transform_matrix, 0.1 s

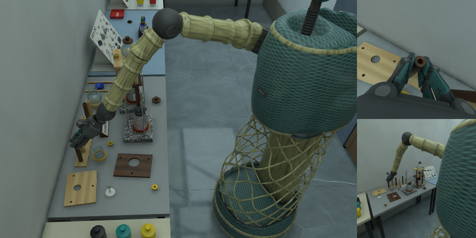R 1007 -280 886, 71 -9 -70, -13 -99 0, 19. Base. Camera 993 786 1972, -32 -65 -69, -91 42 2
matrix: 0.693 -0.125 0.710 1.007 -0.086 -0.992 -0.091 -0.280 0.716 0.002 -0.699 0.886; gripper: 0.019
base: 0.000 0.000 0.000

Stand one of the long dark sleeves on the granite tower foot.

matrix: 0.695 -0.125 0.708 1.008 -0.086 -0.992 -0.091 -0.279 0.714 0.002 -0.700 0.927; gripper: 0.009
